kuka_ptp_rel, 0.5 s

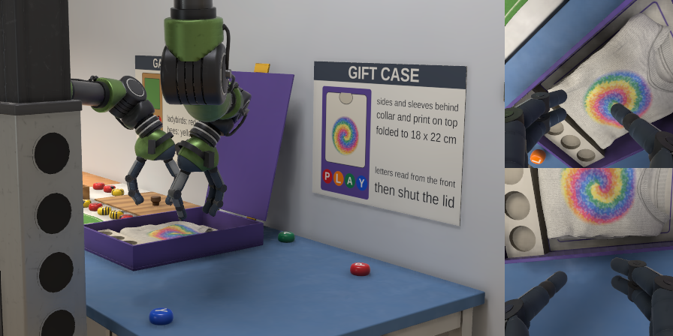R joints -33 -2 86 31 -109 45, 328 17 109, 5 11 -99, 98 -17 3, 50, tips 0 -34 146, 12 33 147, -12 33 147. L joints 7 -16 100 38 -71 111, 369 191 105, -7 -3 -100, 58 -81 -2, 51, tips 0 34 145, 12 -33 147, -12 -33 146. Torso joints 835. Base. Camera -824 -1128 454, 75 64 -16, 65 -76 0

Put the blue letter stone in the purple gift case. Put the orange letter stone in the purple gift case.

R: PTP_REL {A1 -1.51, A2 -12.45, A3 12.78, A4 -4.23, A5 0.79, A6 -2.06}
R: GRIP(50.7)
L: PTP_REL {A1 2.61, A2 -6.23, A3 5.65, A4 2.55, A5 -11.39, A6 -19.14}
L: GRIP(50.4)
